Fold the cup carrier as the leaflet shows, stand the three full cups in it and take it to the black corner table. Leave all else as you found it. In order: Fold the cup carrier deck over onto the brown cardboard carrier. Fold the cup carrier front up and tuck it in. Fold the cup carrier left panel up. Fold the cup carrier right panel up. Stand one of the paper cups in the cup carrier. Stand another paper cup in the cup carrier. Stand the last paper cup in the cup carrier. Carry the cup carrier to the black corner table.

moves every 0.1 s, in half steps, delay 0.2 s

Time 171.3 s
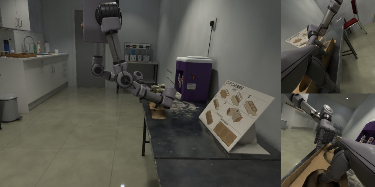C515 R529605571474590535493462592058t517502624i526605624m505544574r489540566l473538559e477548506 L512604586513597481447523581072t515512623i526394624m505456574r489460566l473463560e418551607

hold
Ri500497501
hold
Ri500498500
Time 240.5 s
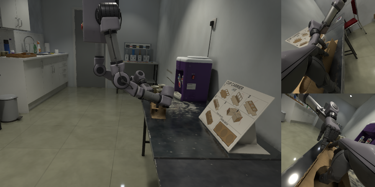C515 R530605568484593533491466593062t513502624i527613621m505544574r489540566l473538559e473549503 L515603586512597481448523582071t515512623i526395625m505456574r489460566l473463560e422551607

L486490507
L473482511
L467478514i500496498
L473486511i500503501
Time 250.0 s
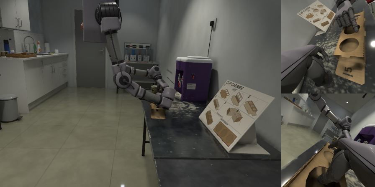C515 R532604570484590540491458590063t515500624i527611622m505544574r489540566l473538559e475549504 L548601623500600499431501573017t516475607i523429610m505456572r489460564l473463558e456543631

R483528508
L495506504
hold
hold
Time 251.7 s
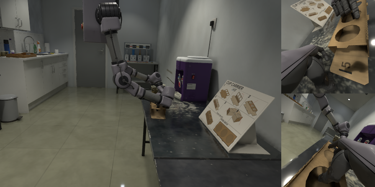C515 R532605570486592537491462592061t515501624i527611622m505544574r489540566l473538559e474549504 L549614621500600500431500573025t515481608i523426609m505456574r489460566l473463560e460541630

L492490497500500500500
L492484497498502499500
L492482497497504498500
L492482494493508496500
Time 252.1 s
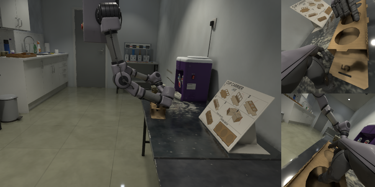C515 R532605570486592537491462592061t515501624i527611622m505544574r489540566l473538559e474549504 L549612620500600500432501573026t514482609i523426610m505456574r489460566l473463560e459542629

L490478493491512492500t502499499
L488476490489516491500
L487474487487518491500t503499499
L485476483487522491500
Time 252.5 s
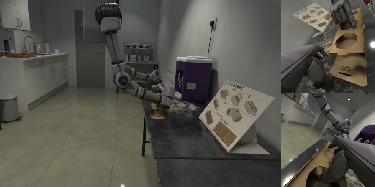C515 R532605570486592537491462592061t515501624i527611622m505544574r489540566l473538559e474549504 L548608619505600495437507577026t514482608i523426610m505456574r489460566l473463560e458542629

L484478480488524492500t503499500
L483478479486524493500
L482480476483524493500t503499501
L482486476483524493500
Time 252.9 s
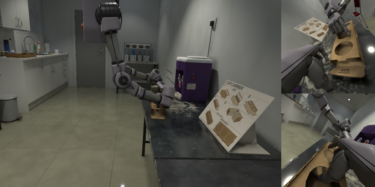C515 R532605570486592537491462592061t515501624i527611622m505544574r489540566l473538559e474549504 L547602614510598485451518585026t515482608i523426610m505456574r489460566l473463560e457542630

L484490477484524495500
L486498481486522496500t501499500
L486506481488520497500
L489512481492512497500t500499500
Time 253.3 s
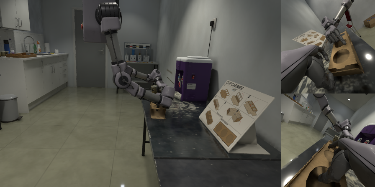C515 R532605570486592537491462592061t515501624i527611622m505544574r489540566l473538559e474549504 L544599608510595471468531590025t517482609i523426610m505456574r489460566l473463560e461541630

L493512481
L494508484t499499500
L495506485
L495504485
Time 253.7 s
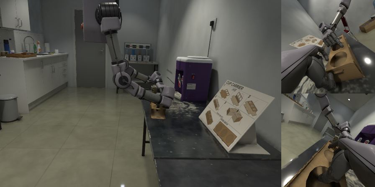C515 R532605570486592537491462592061t515501624i527611622m505544574r489540566l473538559e474549504 L543601604510594467474534590027t517483608i523426610m505456574r489460566l473463560e463540629

L495504485
L494504494t501495499
L495504504
L495504516t501494499
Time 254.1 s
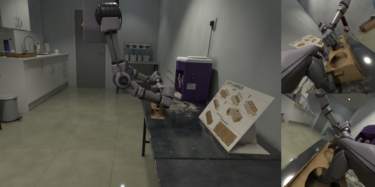C515 R532605571486592537491462592063t515500624i527611622m505544574r489540566l473538559e474549504 L543601604510594468474534590028t515485609i523426610m505456574r489460566l473463560e462540628

L495502526t501494499
L497500529
L498496525t500501500
L496496517
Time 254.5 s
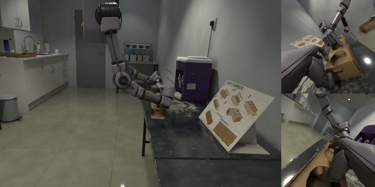C515 R532605570486592537491462592061t515502624i527611622m505544574r489540566l473538559e474549504 L543601607510594467474534590022t516479608i523426610m505456574r489460566l473463560e463539630

Lt499503501
hold
Lt500501500
R485524505t500503499i499487504 Lt500502500i500499500
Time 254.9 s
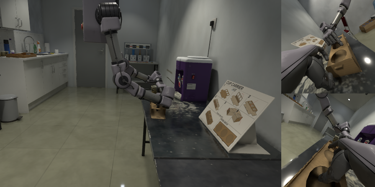C515 R532605570485592537491462592061t515502624i527611622m505544574r489540566l473538559e474549504 L544600609510594467473534590025t515481609i523426610m505456574r489460566l473463560e463539631

R491512499503500502500t500507494i498484504 Lt500505502i500496502
R496496492502500501500t500510489i498482503 Lt500507505i501492506
R499478483t501511486i498481501 Lt500510511i501493509
R504464469500500500500t500510489i498482496 Lt500511513i501489513
R507452468t500504494i499487490 L500500493502502501500t500511510i501489510
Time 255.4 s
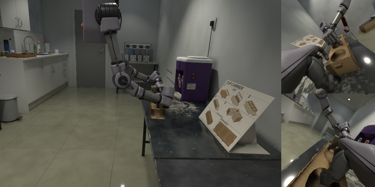C515 R531603569485592537491462592042t515512614i525595625m505544574r489540566l473538559e474549503 L543600610510594467473534590036t515488614i524418615m505456574r489460566l473463560e463539632

R505440474t500504498i499490487 L499498494503504502500t500511506i501488506
R504440479i499491489 L497496493506506502500t500511502i501492502
R504446479500502500500t501506499i500497501 L494496491506508502500t500507501i501493501
R509470472496510499500t501512498i499491501m500500497r500500498l500500498 L492494487509510501500t500504500
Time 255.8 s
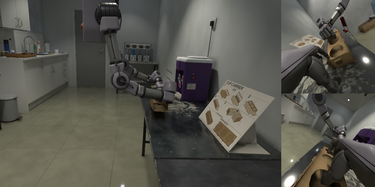C515 R532592563485592537491462592028t515518608i524578612m505544574r489540566l473538559e472549497 L543600608508595469475532591058t515503625i525404626m505456574r489460566l473463560e463539631

R510494466492522502500t501516496i499487498r500500497 L493492486511510502500t500502500i500498500
R512510460487530501500t500511497m500500497l500500497 L492492483511512502500
R514512457484534502500t500505499i499491493m500500497r500500497 L491492485509512504500
R515514455484534502500t499488503i501507499m500500503r500500503l500500502 L491492485511512505500
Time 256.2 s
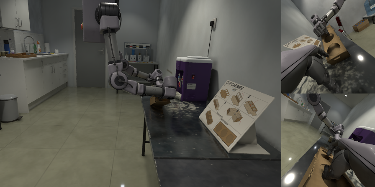C515 R535589557490594533503467594008t516532605i523565610m505544571r489540563l473538557e469549490 L541598606505597475482525595063t515507624i525401627m505456574r489460566l473463560e463540629

R516512458484534502500t499486503i501511500 L493492486512512503500
R516512458484534502500i501511502 L493492486511510502500
R514512457486534500500 L493494488508508503500
R514514457486534500500 L496496492506506502500
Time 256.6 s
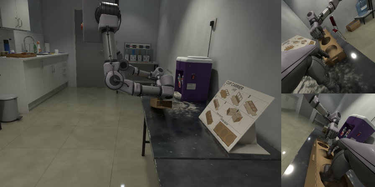C515 R538591548495597525524477594021t515522608i523572609m505544574r489540566l473538559e466548483 L539597603502598482489518598063t515507624i525402627m505456574r489460566l473463560e463540626

R516512458483534501500 L496496495504506501500
R516512458483534501500
R517512456484534502500 L499502497
R514516457484532502500 L499510494
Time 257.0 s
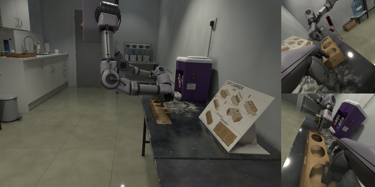C515 R542594538499599514550489586025t515519608i523575610m505544574r489540566l473538559e462545474 L538596602500599486493514599063t515507624i525402627m505456574r489460566l473463560e463541624

R516518458484532502500 L501516491
R514526464486530500500 L501520491
R512536472488524500500 L500520493
R507544483493514500500 L498516496
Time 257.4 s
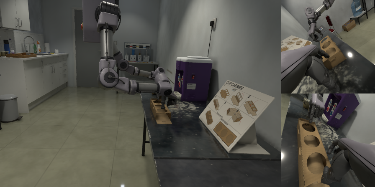C515 R545598529500600504568497574025t515519608i523575610m505544574r489540566l473538559e461544470 L538599600500599486493514599063t515507624i525402627m505456574r489460566l473463560e464540623

R503544492497506501500 L500512500i500498499
R499538497
R498542496t500499502 Li500499499
R495544497i500501503 Li500498498
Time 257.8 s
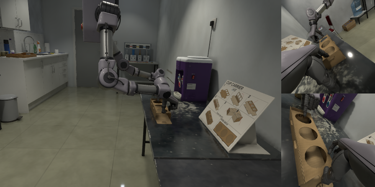C515 R546603527500600501572499569024t516519607i523573608m505544574r489540566l473538559e460544472 L538601600500599486493514599064t515507624i525401626m505456574r489460566l473463560e464540623

Rt499499503i500502504 Li500498498
R494544498t498499503 Li500497497
Li500496497
R494542498t497499504i500503505 Li500495496
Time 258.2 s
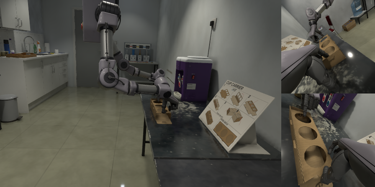C515 R546603527500600501572500569024t517519607i523573607m505544574r489540566l473538559e460544472 L538601600500599486493514599064t515507624i525400626m505456574r489460566l473463560e465540623

R494530498i500504505 Li500497499
R495514497t497499504i500504506 L498496503i500501502
R496496495500500500500t497499504i500505506 L497488501i499504503
R498480489i501506505 L498478496
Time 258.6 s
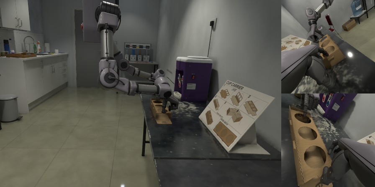C515 R547602527500600500573500569025t517518607i523572608m505544574r489540566l473538559e461544472 L539601600500599486493514599066t515507624i526396623m505456574r489460566l473463560e465540623

R505476477500496500500 L498470489
R515476462501492498500t501500499i500501499 L500468478500498500500
R521486447500490500500t502501498i500498497 L500480460500492500500
R525496437498490499500i500497497 L499496440499488502500
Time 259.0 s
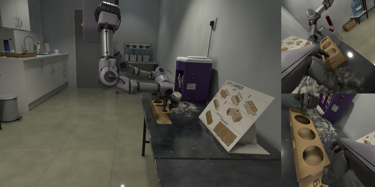C515 R548598523500600501571500570028t514517611i524577613m505544574r489540566l473538559e462542466 L538596598500599486492514599064t515507624i525400626m505456574r489460566l473463560e463541622

R522510441498490499500i500498498 L497506431499488502500
R520524451500492500500i500499499 L499508437500490500500
R512536472t500500499 L500514457
R505544489500498500500 L500520478500498500500
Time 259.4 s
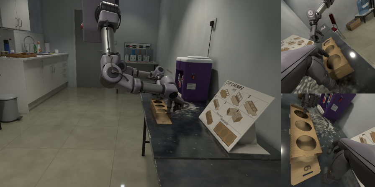C515 R552599511499600500566500575026t516518609i523574610m505544574r489540566l473538559e467538460 L538596585501599486484514598064t515507624i525400626m505456574r489460566l473463560e460543613

R500542500 L499522490
R499532502 L500520493
R500516500 L501516496
R500508500 L499512497
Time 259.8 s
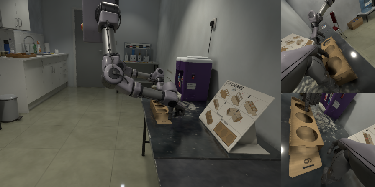C515 R553607509499600500565500576026t516518608i523574610m505544574r489540566l473538559e467539464 L538600582501599486483514598064t515507624i525400626m505456574r489460566l473463560e460543611

hold
hold
hold
R499510497
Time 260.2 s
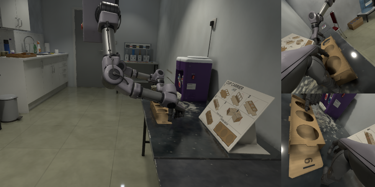C515 R553608509499600500565500576026t516518608i523574610m505544574r489540566l473538559e467540464 L538600582501599485484515598065t515507624i525399626m505456574r489460566l473463560e460543611

R501522496
R501528496 Li500502500
R501524498 L500506500
R500518500
R499510502
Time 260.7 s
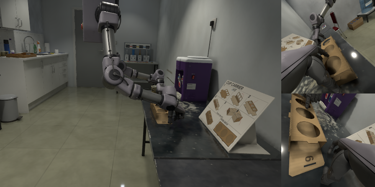C515 R553612509499600500565500576026t516518608i523574610m505544574r489540566l473538559e468541466 L538600582501599485484515598065t515507624i525399625m505456574r489460566l473463560e460543611

R498504506
R498502511 Li500503501
R499502516
R499500516
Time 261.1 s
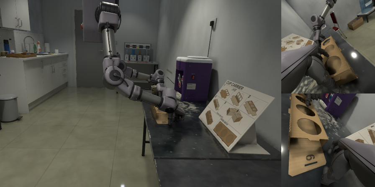C515 R553614510500600500565500576025t516518608i523573609m505544574r489540566l473538559e467542468 L538600582501599485484515598064t515507624i525399625m505456574r489460566l473463560e460543611

R498494511
R498488506501500498500t501502500i500502501
R498482506501498498500i500501500
R498482506504496498500
